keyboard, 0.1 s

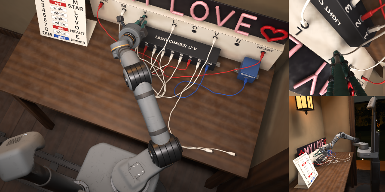R -22 1357 920, 29 50 81, -18 87 -47, 16. Base. Camera 1522, -1 93 36, 100 1 0

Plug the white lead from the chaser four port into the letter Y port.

> d2 w3 x7
